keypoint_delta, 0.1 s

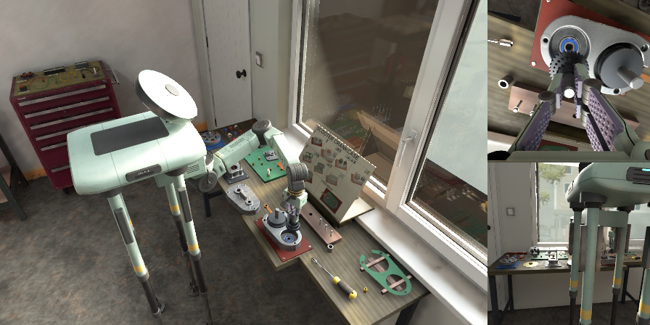R 167 1068 1019, 0 100 0, -72 0 70, 13. Base. Camera 1209, -3 60 80, 100 4 0

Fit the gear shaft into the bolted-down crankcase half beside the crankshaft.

R494505493491501509509501492 B500500500
